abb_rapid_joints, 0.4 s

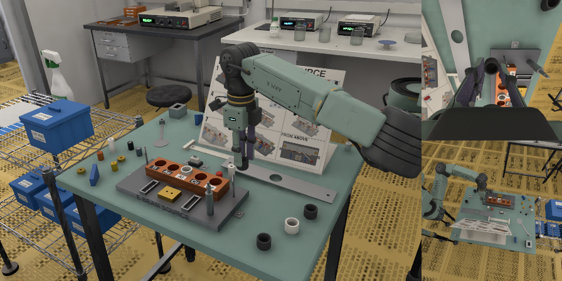R joints -95 109 73 111 65 99 -21, 571 242 126, -1 -1 -100, 0 100 -1, 30. Torso joints 618. Base. Camera 211 909 595, 49 -72 -49, -84 -54 -5
MoveAbsJ [-94.9,109.2,72.6,110.8,65.2,98.7,-20.6], vmax, fine, tool0;
g_MoveTo 30.0;
Set_torso [618.1];
Set_base [0.0,0.0,0.0];

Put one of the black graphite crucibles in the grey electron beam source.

MoveAbsJ [-79.4,110.0,79.7,95.0,68.9,97.8,-18.7], vmax, fine, tool0;
g_MoveTo 22.3;
Set_base [-0.1,-0.2,0.0];
